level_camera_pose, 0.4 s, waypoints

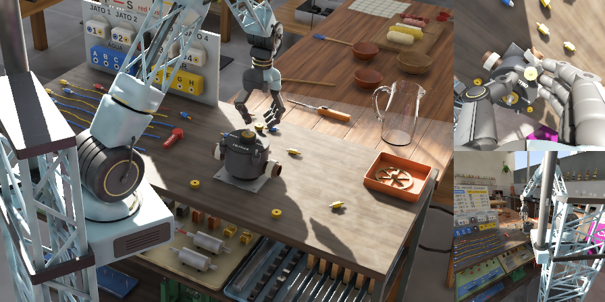R 135 1021 1705, 0 100 -1, 99 0 12, 39, tips 0 -32 176, 30 30 178, 0 30 178, -30 31 178. Base. Camera 2010, 2 56 83, 100 -4 0
R534755676500600499599500512039t500500500i500500500m500500500r500500500 B500500500

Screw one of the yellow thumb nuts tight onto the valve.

R534755675500600499560501580040
